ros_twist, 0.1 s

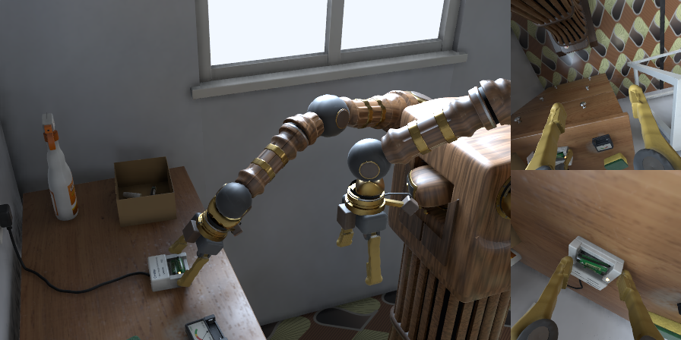R 698 -66 39, 51 -24 -82, 1 96 -28, 72. L 406 167 156, 0 0 -100, 0 100 0, 100. Camera 851 873 824, -28 -82 -51, -94 33 0

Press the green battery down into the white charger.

right_twist: {linear: {x: 0.000, y: 0.012, z: 0.023}, angular: {x: -0.07, y: 0.01, z: 0.20}}
right_gripper: {position: 0.072}
left_twist: {linear: {x: 0.000, y: 0.000, z: 0.000}, angular: {x: 0.00, y: 0.00, z: 0.00}}
left_gripper: {position: 0.100}
